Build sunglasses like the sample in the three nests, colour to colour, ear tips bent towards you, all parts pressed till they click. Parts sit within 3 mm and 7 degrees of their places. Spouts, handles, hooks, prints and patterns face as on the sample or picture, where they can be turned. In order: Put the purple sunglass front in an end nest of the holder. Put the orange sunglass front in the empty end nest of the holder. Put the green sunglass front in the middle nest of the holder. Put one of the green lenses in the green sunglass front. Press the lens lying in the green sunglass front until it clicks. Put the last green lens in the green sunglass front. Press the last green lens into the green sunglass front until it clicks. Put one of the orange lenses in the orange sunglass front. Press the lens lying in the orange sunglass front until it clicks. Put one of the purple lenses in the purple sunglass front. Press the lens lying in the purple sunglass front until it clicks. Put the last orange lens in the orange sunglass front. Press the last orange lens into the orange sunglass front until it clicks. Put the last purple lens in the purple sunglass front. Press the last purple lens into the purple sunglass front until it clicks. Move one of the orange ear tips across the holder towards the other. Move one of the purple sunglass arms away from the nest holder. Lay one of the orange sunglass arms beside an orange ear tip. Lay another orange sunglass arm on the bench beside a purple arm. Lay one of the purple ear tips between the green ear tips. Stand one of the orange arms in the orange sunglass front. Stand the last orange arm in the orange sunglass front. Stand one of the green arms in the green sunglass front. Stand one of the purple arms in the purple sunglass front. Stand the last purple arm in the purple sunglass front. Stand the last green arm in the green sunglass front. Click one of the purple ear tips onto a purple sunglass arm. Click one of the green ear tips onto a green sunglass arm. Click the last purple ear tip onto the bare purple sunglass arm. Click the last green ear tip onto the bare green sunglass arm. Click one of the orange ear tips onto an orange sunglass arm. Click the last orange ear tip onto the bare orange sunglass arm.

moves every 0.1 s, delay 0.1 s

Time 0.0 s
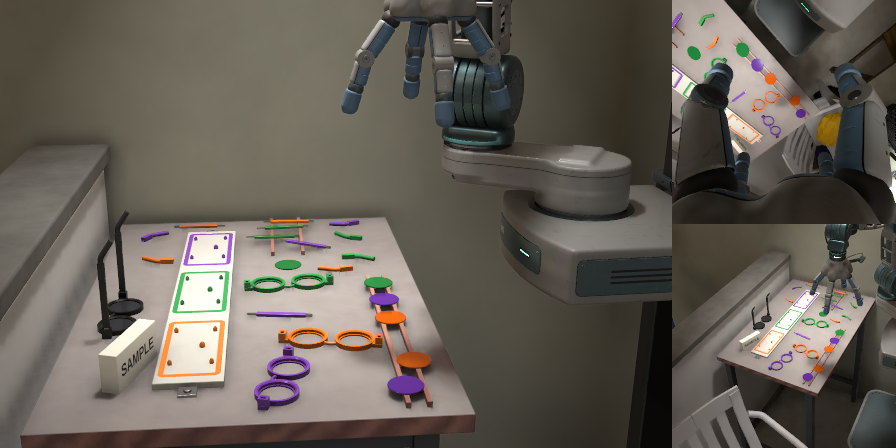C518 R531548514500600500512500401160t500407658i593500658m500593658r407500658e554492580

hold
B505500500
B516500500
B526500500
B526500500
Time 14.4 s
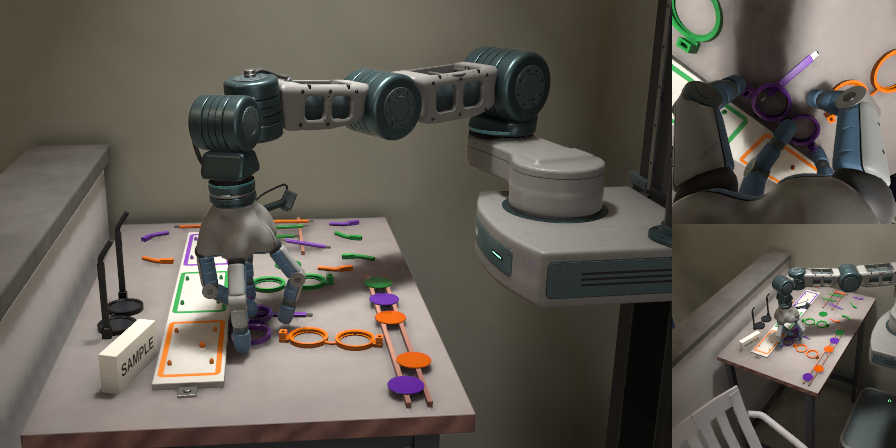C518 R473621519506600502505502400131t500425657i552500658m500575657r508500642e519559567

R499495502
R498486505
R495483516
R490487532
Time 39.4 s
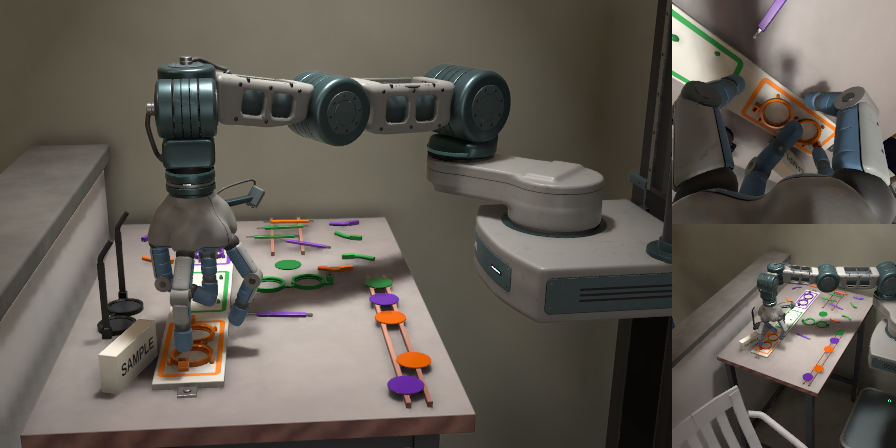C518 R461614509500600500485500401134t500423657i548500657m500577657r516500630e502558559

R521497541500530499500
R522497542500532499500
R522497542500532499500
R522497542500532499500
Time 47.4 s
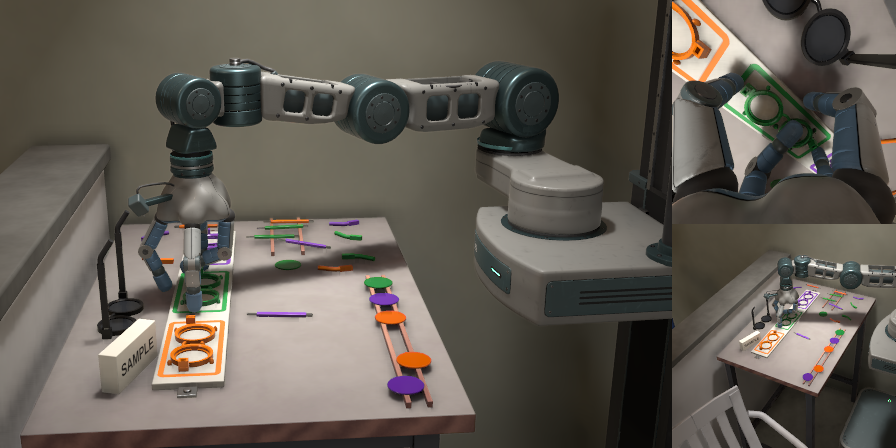C518 R453619547500600500492500600135t500422658i547500658m500576658r516500630e516563580

hold
hold
R500489500
R500480500
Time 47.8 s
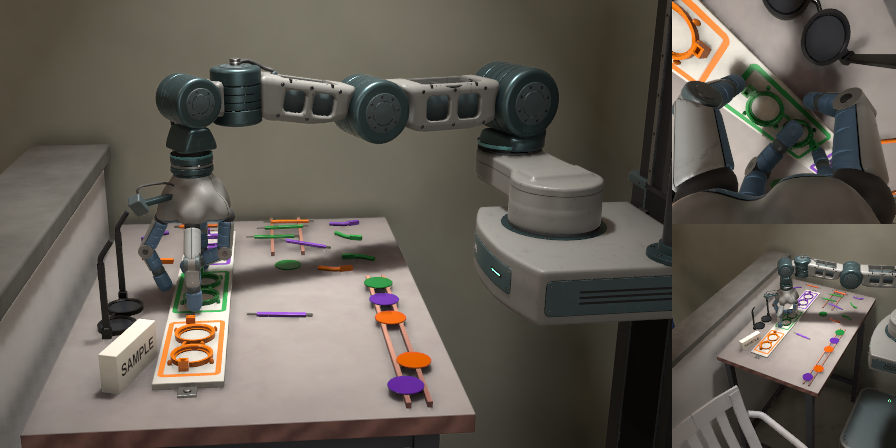C518 R453619547500600500492500600134t500423657i547500658m500577658r516500630e516562580

R500483500
hold
R500500500
hold
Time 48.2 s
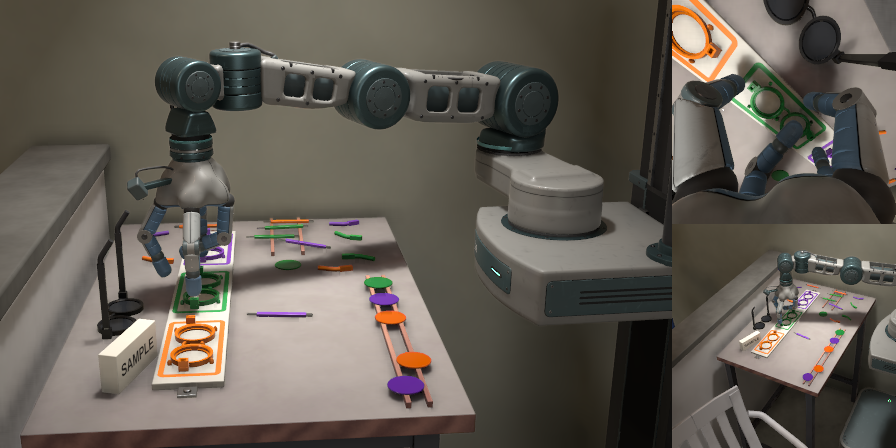C518 R453613547500600500492500600134t500423657i547500658m500577658r516500630e516557580

hold
Rt500523501i493500501m500487502r492500509
hold
Rt500522500i493500500m500487501r491500508
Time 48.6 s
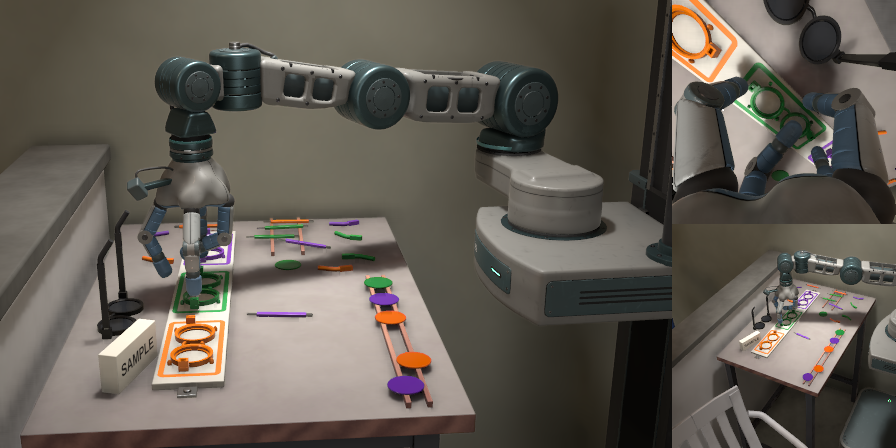C518 R453613547500600500492500600110t500440659i543500658m500569659r512500635e516557580

Rt500517500i491500499m500487500r491500508
Rt500515500i491500499m500487500r490500508
Rt500514500i492500499m500487500r490500508
Rt500514499i494500499m500488499r490500507
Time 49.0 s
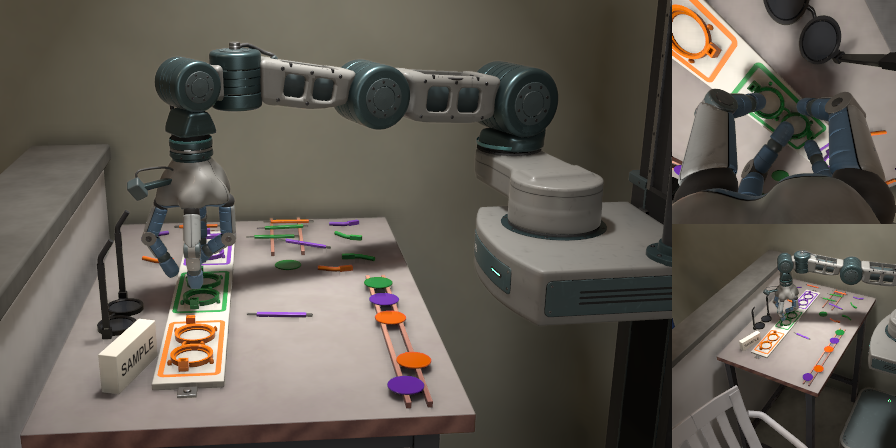C518 R453614547500600500492500600076t500459658i534500658m500554659r501500644e516557580

Rt500510499i497500500m500489499r489500507
Rm500490499r489500506
Rm500491500r489500506
Rt500501500m500492500r490500505
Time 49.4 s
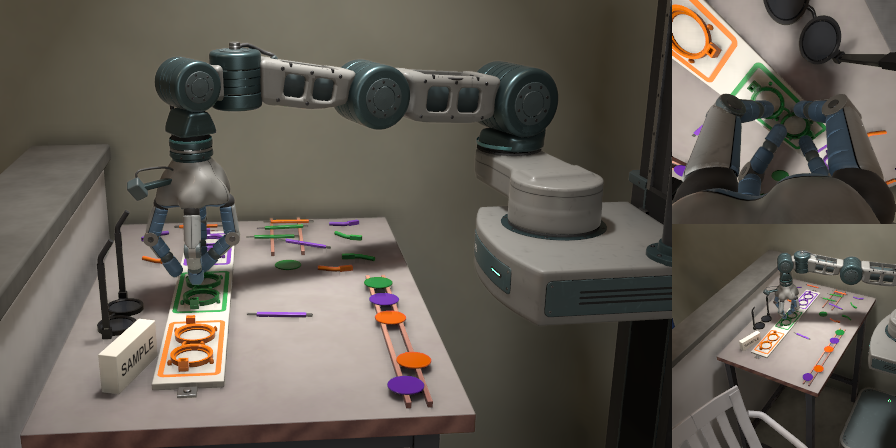C518 R453614547500600500492500600055t500469657i531500658m500542658r489500652e516557580

Rm500492500r490500504
Rm500491499r491500503
Rm500496499r496500501
Rm500496499r496500501e496499503
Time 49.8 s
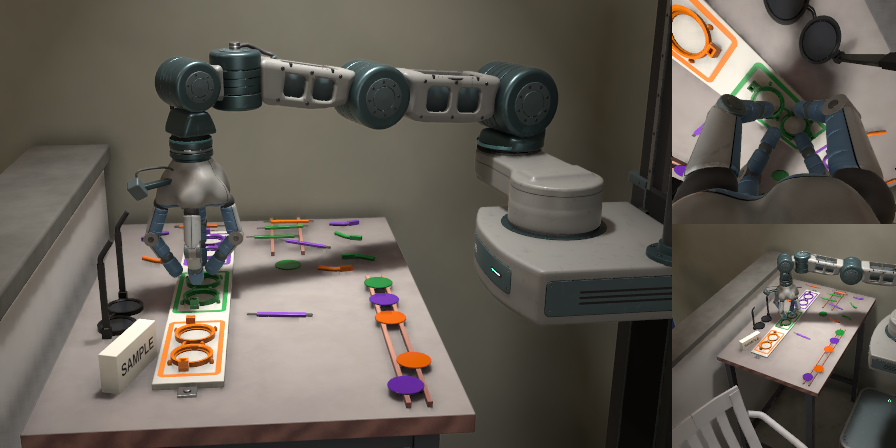C518 R453614547500600500492500600045t500469657i531500658m500534658r479500656e516557580

Rm500497500r496500501
Re494500504
R504500503500498500500t500502499i497500499m500498499
R511499511500496500500t500505498i492500497m500494497r503500498
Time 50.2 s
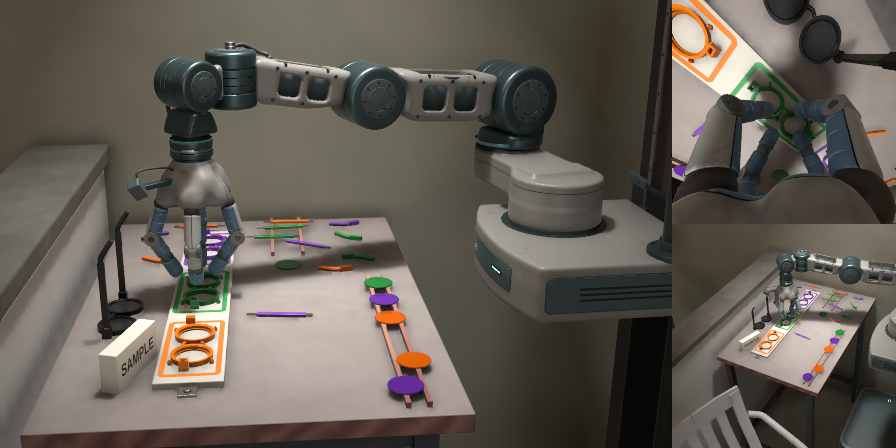C518 R453613547500600500491500600042t500470657i531500658m500531658r476500656e514558582

R520499522500493500500t500501499i498500499m500497499r499500500
R529498531499489500500t500503499i495500498m500494498r503500498
R535499537499487499500t500504498i493500497m500491497r507500497
R539498541500486499500t500506498i491500497m500490497r508500497
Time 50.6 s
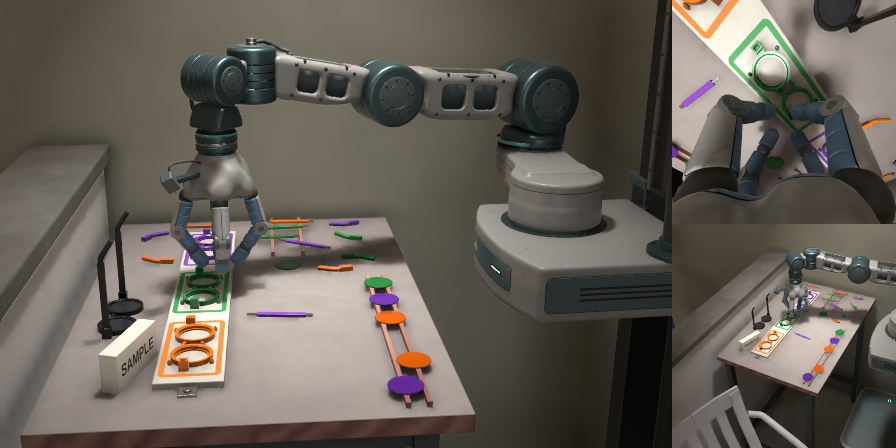C518 R464613559499600500477500597032t500474656i524500655m500525655r478500655e526557590

R540498542500485499500
R538499540500486499500
R532499534500488499500t500495503i509500504m500509504r489500504
R523499524500491499500e513495513
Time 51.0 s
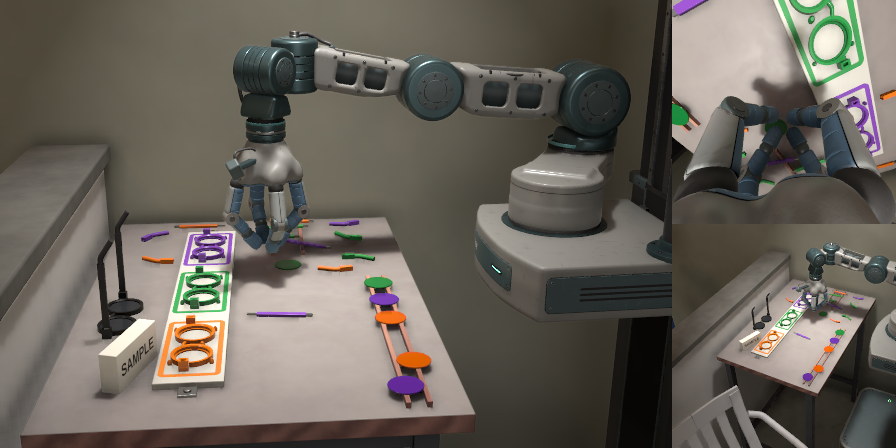C518 R479612575499600500459499591023t500477655i519500654m500519654r483500653e542557596

R515499515500495498500r489500504e503495510
R507500510500497498500e501496506
R504500504e499497504
R502501501e497499503
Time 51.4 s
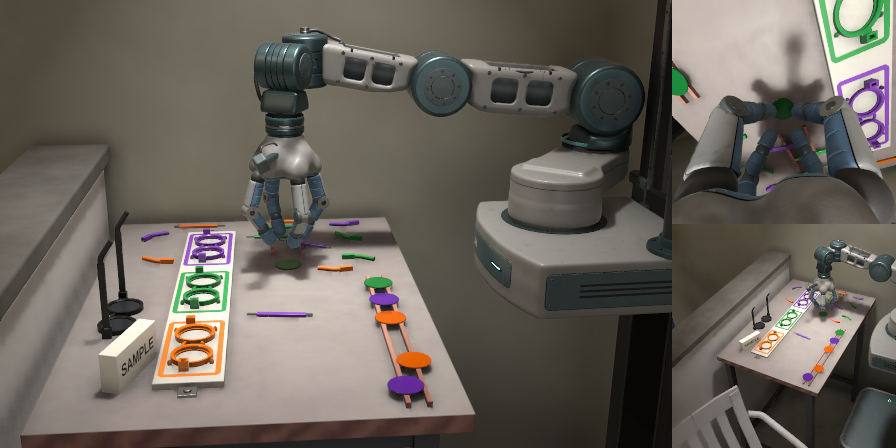C518 R484612579500600500454500589036t500472657i528500657m500527657r472500657e543556599

Re497498502
hold
hold
hold
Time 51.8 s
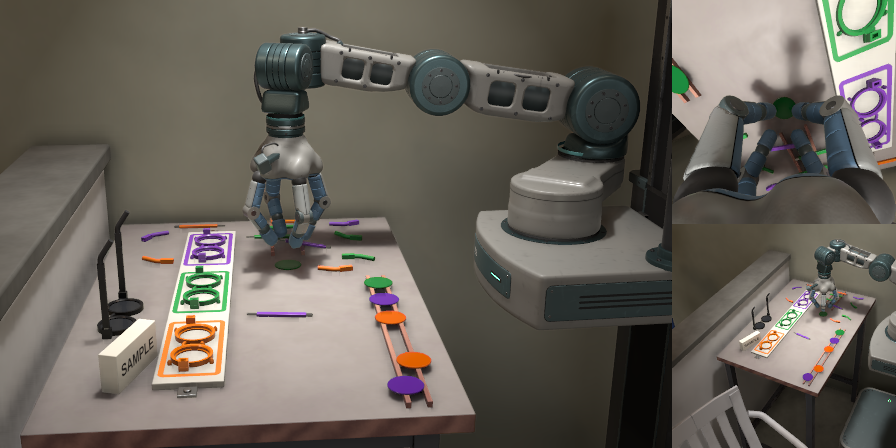C518 R484612579500600500454500589036t500472657i528500657m500527657r472500657e543556600

hold
R500507500
R500514500
R500518500
R500516500
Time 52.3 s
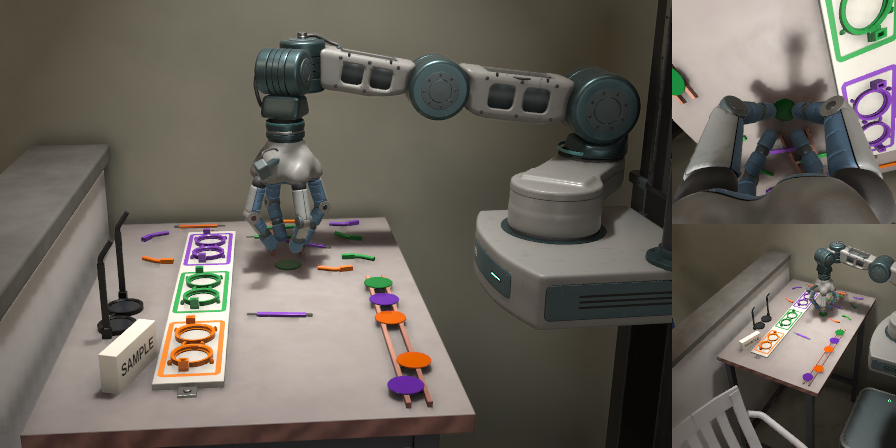C518 R484616579500600500454500589036t500472657i528500657m500527657r472500657e543560600

R500511500
hold
hold
hold
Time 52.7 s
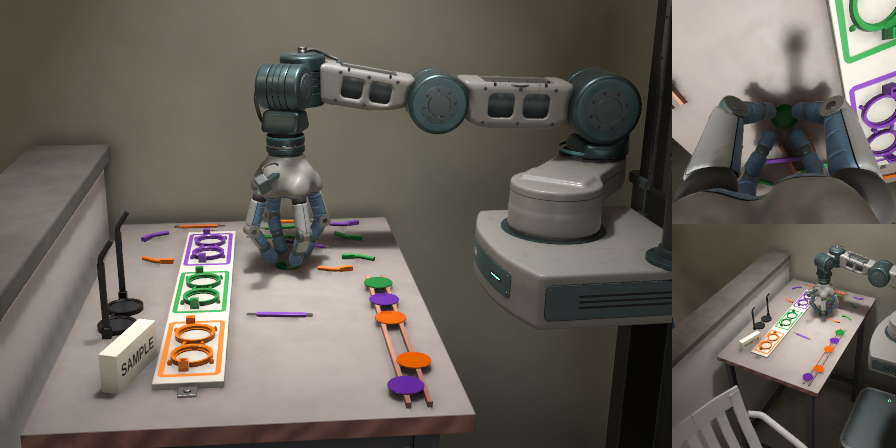C518 R484620579500600500454500589036t500472657i528500657m500527657r472500657e543563600

hold
Re494500503
Re489500505
Re487500504
R500501500
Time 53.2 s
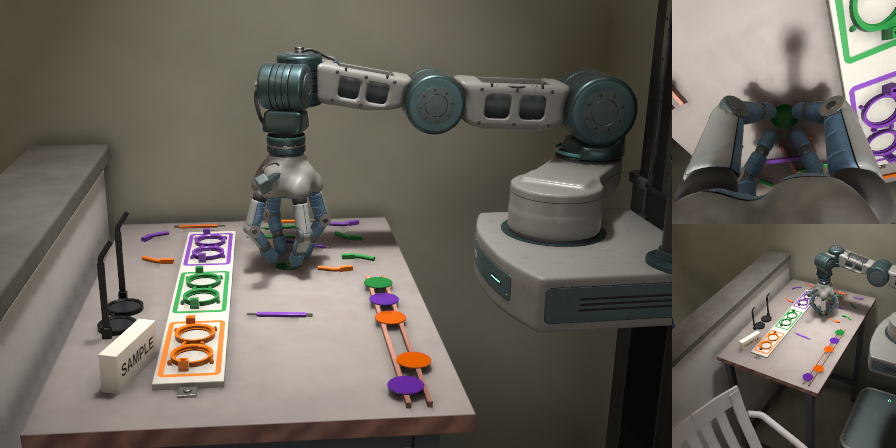C518 R484620579500600500454500589036t500472657i528500657m500527657r472500657e539564601

R500503500
R501506500e496506501
R500504499
R500505500
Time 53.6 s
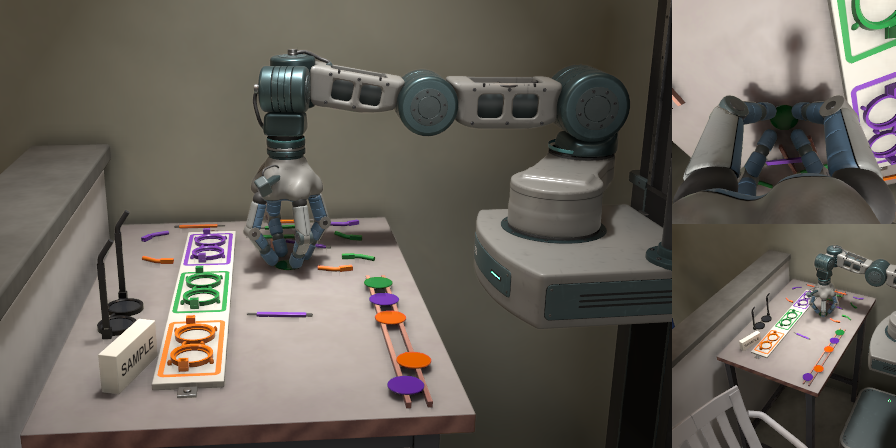C518 R484621579500600500454500589036t500472657i528500657m500527657r472500657e538565601

R500505500
R500505500
R500500500
hold
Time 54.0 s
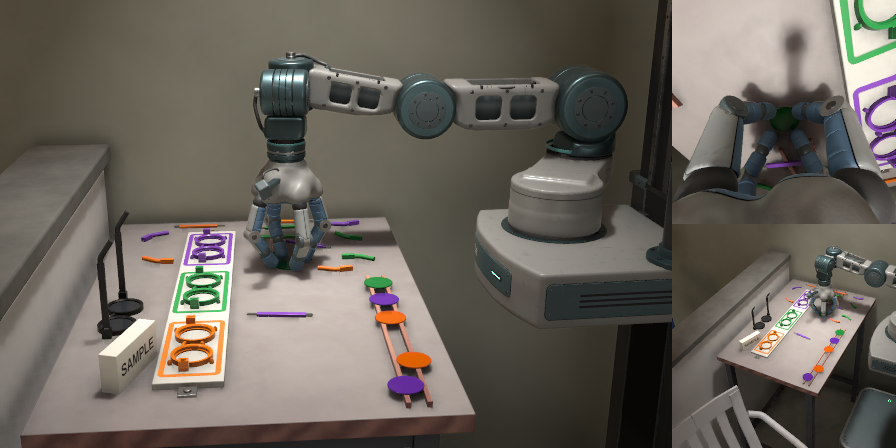C518 R484622579500600500454500589036t500472657i528500657m500527657r472500657e538565602

hold
hold
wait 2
Rt500510500i490500500m500491500r510500500
Rt500503499i496500499m500496499r504500499
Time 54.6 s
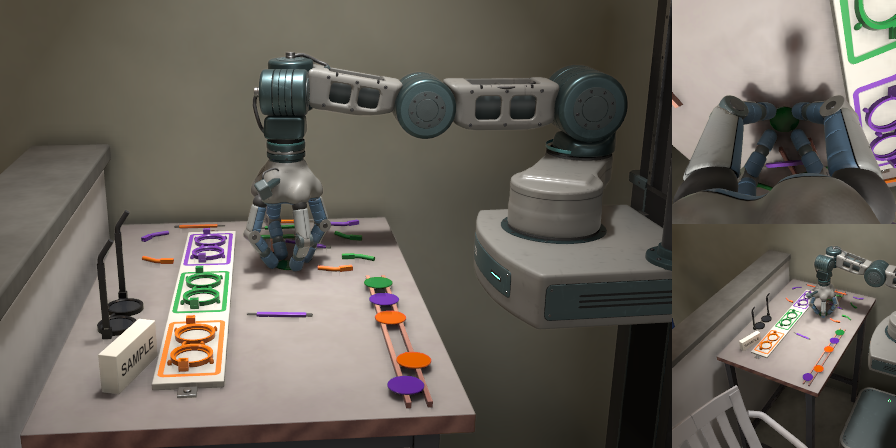C518 R484622579500600500454500589036t500472657i528500657m500527657r472500657e538565601

Rt500503499i494500498m500494498r506500498
Rt500503499i494500498m500494498r506500498
Ri495500499
Rr504500499
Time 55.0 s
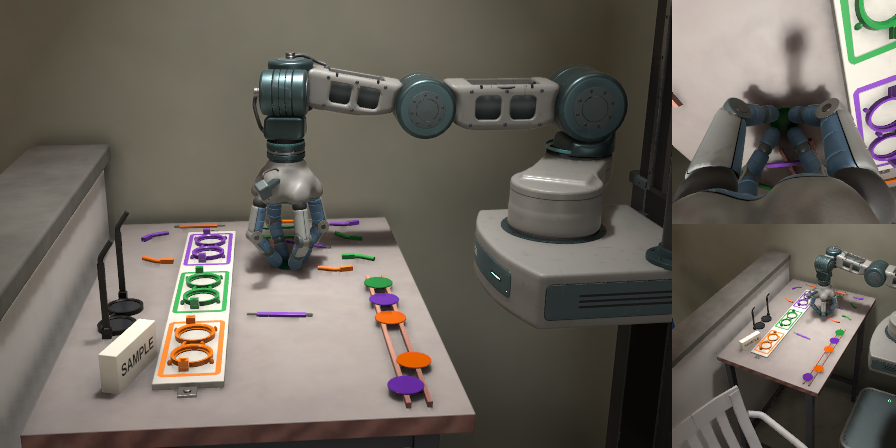C518 R484622579500600500454500589023t500479657i521500656m500520656r479500656e538565601

hold
hold
R498493499500499500500e503493498
R495486496500497500500e502486497
R485485487500491500500
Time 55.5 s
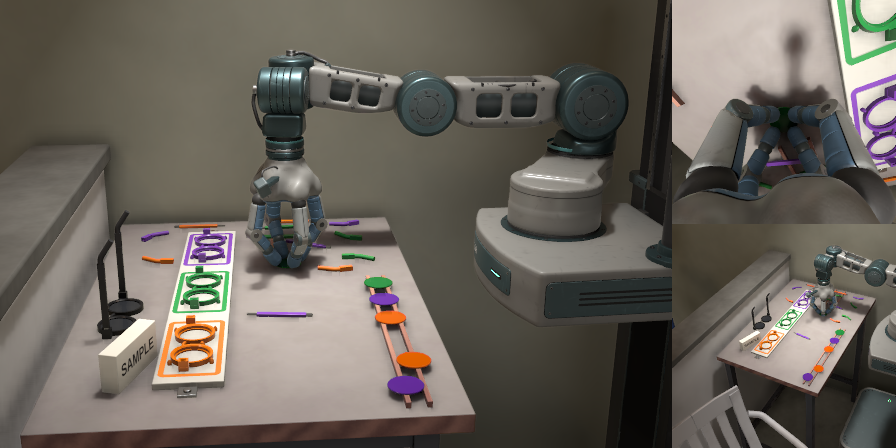C518 R483619579500600500452500588022t500479657i521500657m500520657r479500657e538562601

R473490477500484500500
R462494469500478500500
R457493464500475501500
R456494463500474501500
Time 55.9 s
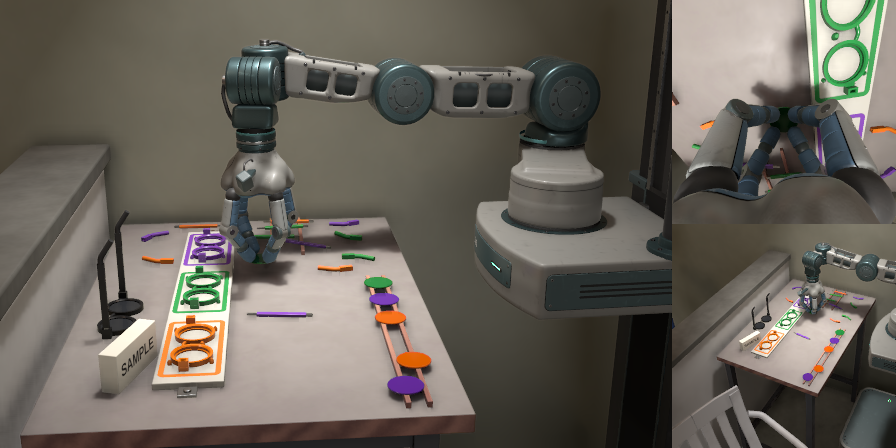C518 R469615567501600500429501571022t500479657i521500657m500520657r479500657e523559597

R459495465500476501500
R468495473500481501500
R478496482500487501500
R488498490500493501500
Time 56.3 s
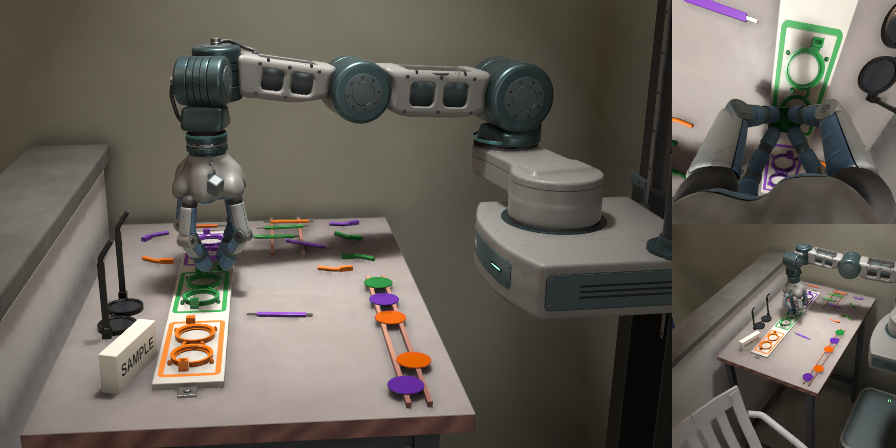C518 R455614556501600500413501549022t500479657i521500657m500520657r479500657e508557589

R494499495500496501500
R497499498
hold
hold
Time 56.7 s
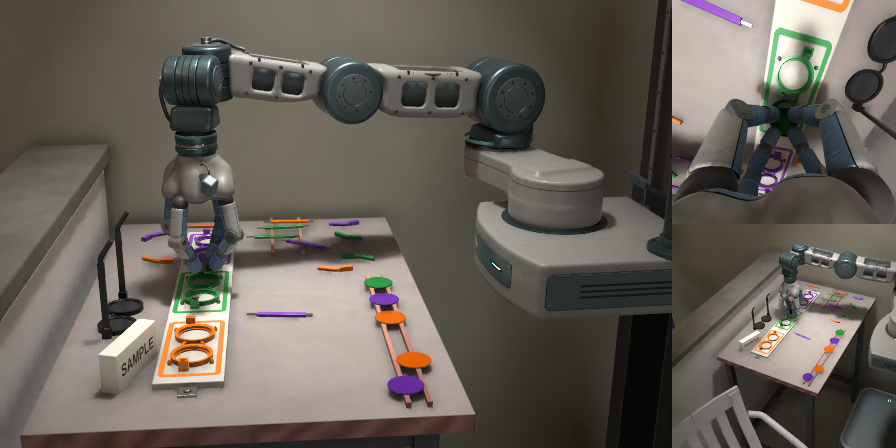C518 R453613554500600500411500545022t500479657i521500657m500520657r479500657e507557588

hold
hold
R500504501
R500508501
R500510501
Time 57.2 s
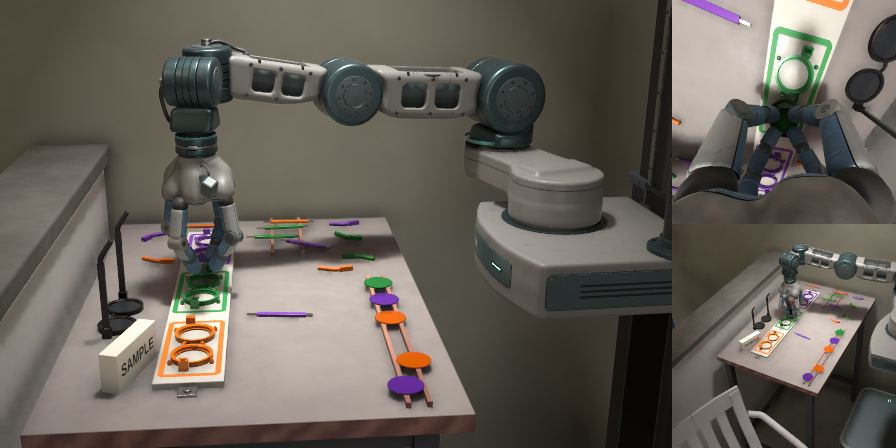C518 R453615555500600500411500546022t500479657i521500657m500520657r479500657e507559588

R500509501
hold
R500502501
hold
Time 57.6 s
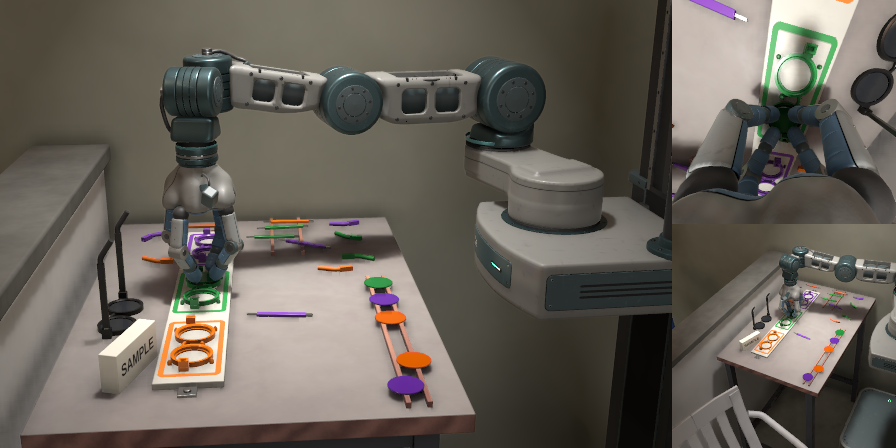C518 R453617555500600500411500546022t500479657i521500657m500520657r479500657e507561588

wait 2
Rt500501499i497500499m500497499r503500499
Rt500499500i500500499m500501500r499500500
Rt500496500i504500500m500505500r496500500
Rt500495501i505500501m500506501r495500501
Ri505500501r495500501
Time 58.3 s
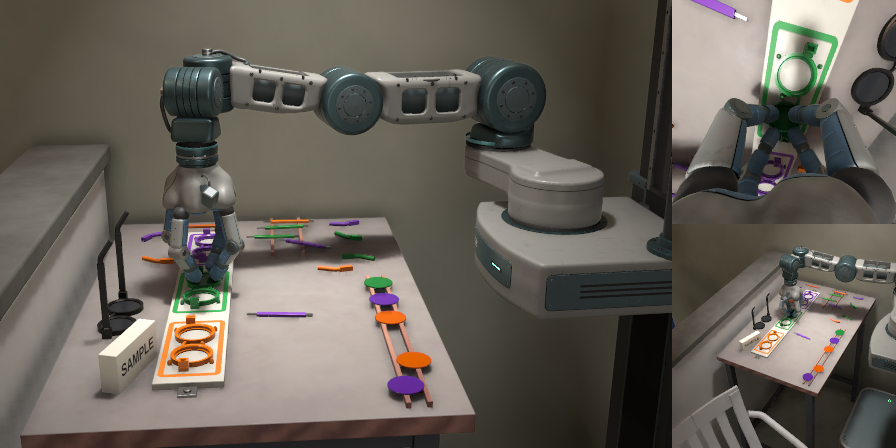C518 R453617555500600500411500546029t500476657i523500657m500524657r477500657e507561588

hold
hold
R500499500
hold
hold
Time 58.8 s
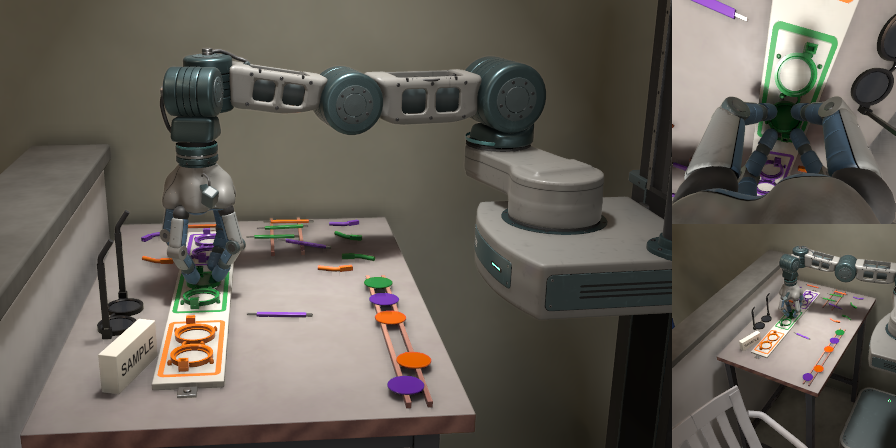C518 R453617555500600500411500546033t500474658i526500657m500526658r474500657e507561588

hold
Rt500505500i490500500m500490500r510500500
hold
Rt500506500i495500500m500494500r505500500
Rt500506500i496500500m500496500r504500500
Rt500506500
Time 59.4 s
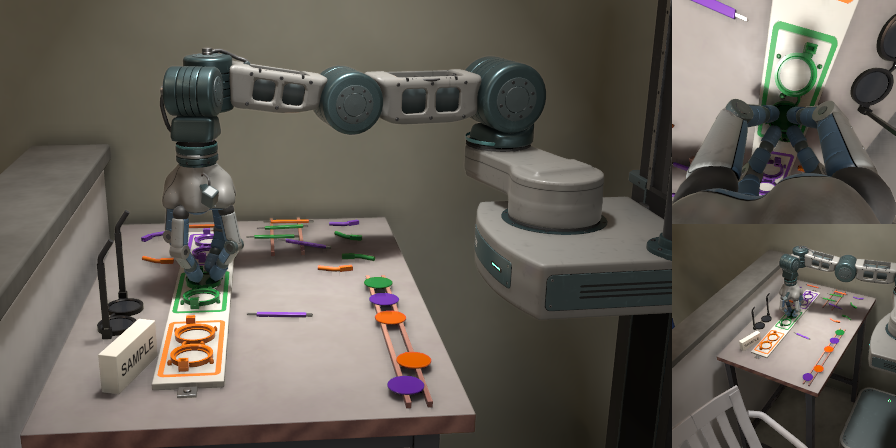C518 R453617555500600500411500546019t500479658i518500658m500518658r482500658e507561588

Rt500504498i493500497m500493497r507500497
Rt500501499i499500499m500499499r501500499
Rt500501500i499500500r501500500
Rt500500501i502500501m500502501r498500501
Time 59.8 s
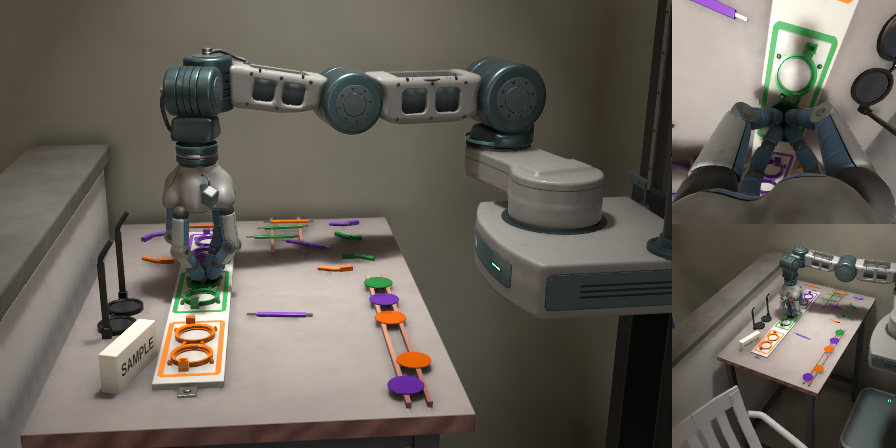C518 R453617555500600500411500546013t500484657i516500657m500516657r484500657e507561588

Ri501500501r499500501
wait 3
R500501500
R500502500
R500504500
R500505500
R500505500
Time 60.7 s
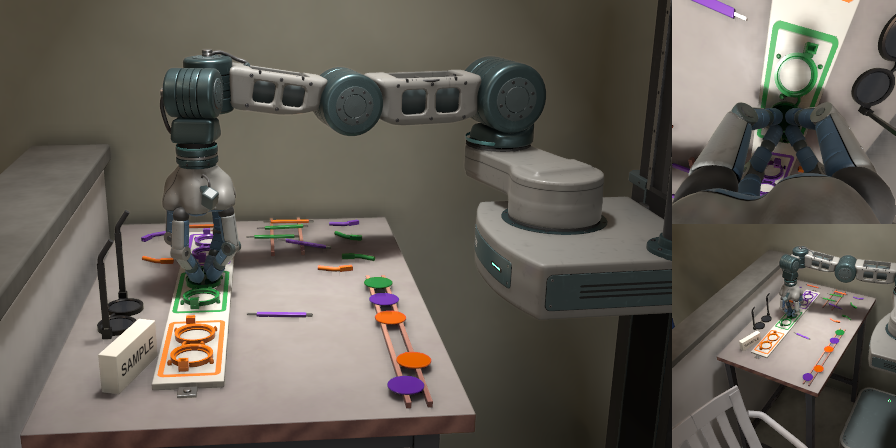C518 R453618555500600500411500546013t500484657i516500657m500516657r484500657e507562588

R500506500
hold
hold
hold
Re506505500
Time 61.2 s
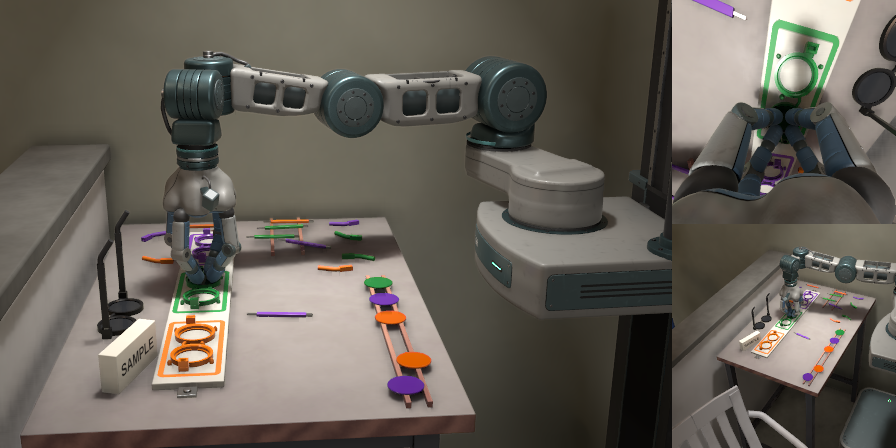C518 R453618555500600500411500546012t500484657i516500657m500516657r484500657e507562588

Re512505500
Re515505499
Rm500500501e515505498
Ri500500501e514506497
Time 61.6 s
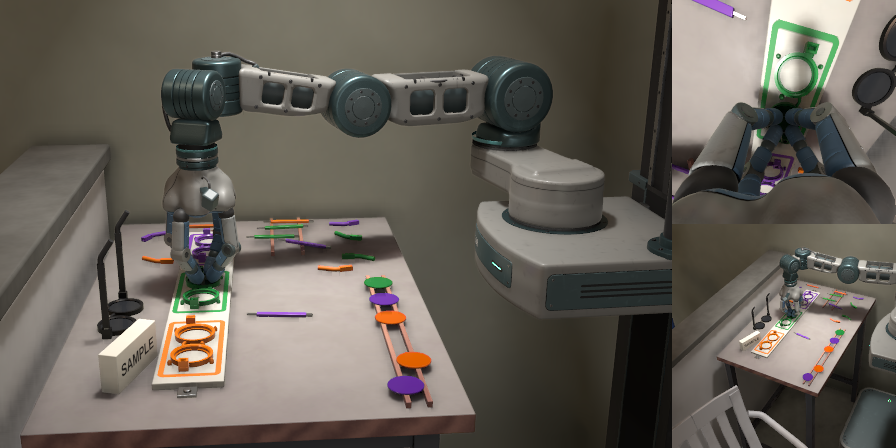C518 R453618555500600500411500546012t500484657i516500657m500516657r484500657e512562588

Rr501500501e513506496
Re513506494
hold
Re510506493
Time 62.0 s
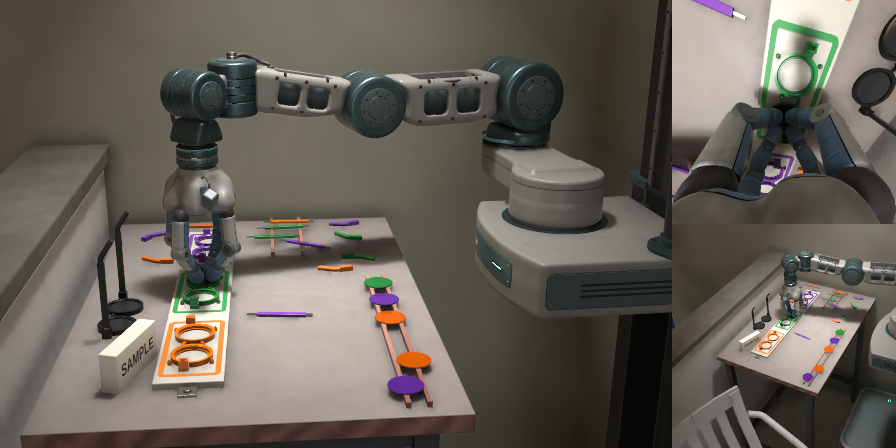C518 R453618555500600500411500546012t500484657i516500658m500515658r484500658e516562586

hold
R501505500t500496500i505500500m500505500r496500500
R501497499t500488500i515500500m500515500r486500500e504502494
R503487499500501500500i517500499m500517499r483500499
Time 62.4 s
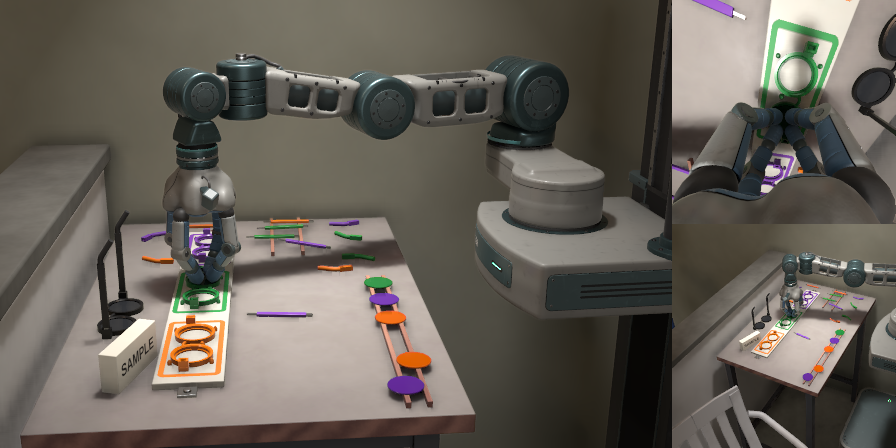C518 R453618555500600500411500546015t500483657i516500657m500516657r484500657e518562584

R518482499500508500500t500491500i513500500m500513500
R537487501500516500500i503500500m500504500r496500500
R552493501500523500500t500499500i498500500m500499500r501500500e556441502
R558496500500526500500m500497500e561421499
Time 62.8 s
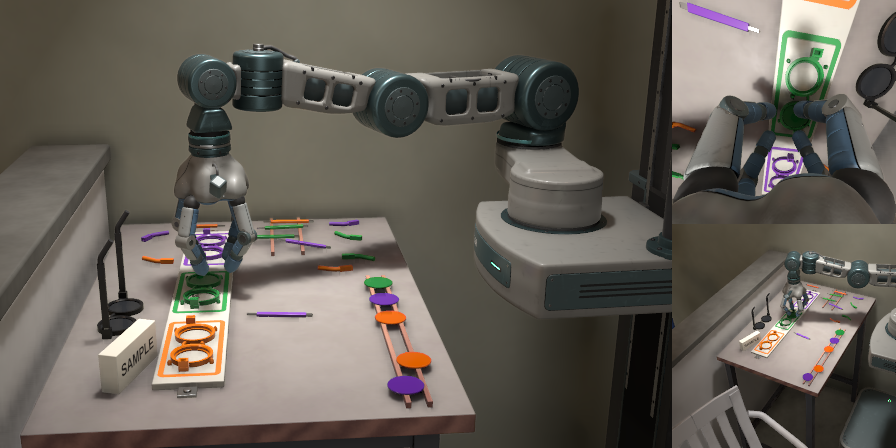C518 R463613555500600500419500558040t500472657i531500657m500531657r470500657e530557583

R559496500500526500500r502500500e560416499
R556496500500523500500e545431501
R544499501500518499500e528447504
R543501501500519498500e524453507
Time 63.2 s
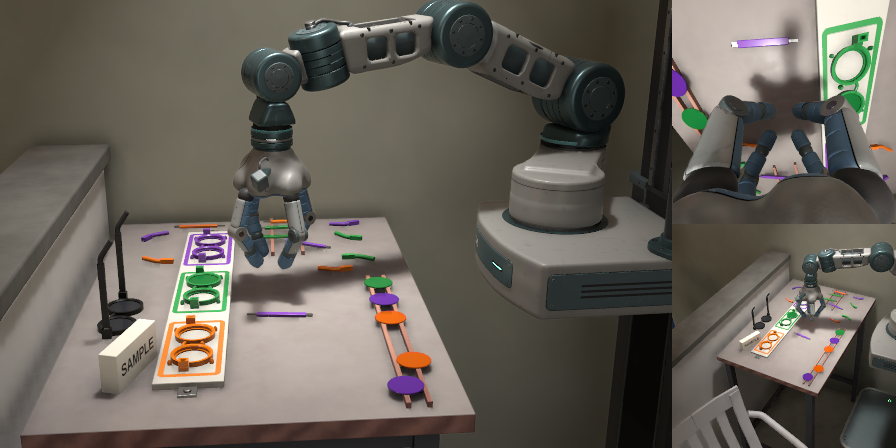C518 R484611555499600500442499581037t500472657i528500657m500528657r472500657e550527584

R554498501500523499500e528453509
R560498501500525499500e530456511
R558499502500525499500e528463512
R548499502500521498500e521474511
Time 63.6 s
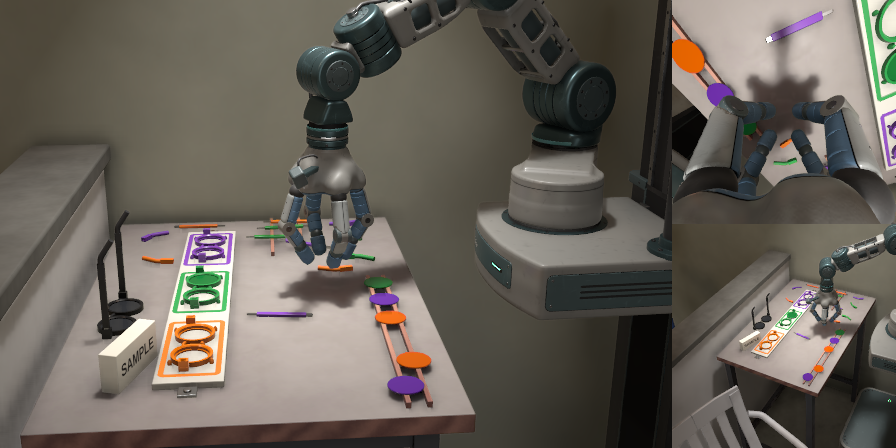C518 R505611555498600500471500596037t500472657i528500657m500528657r472500657e562509588

R534499501500515498500e513484508
R520500501501509498500e506491505
R510501500501504499500e501495503
R505501500500502499500e498498502
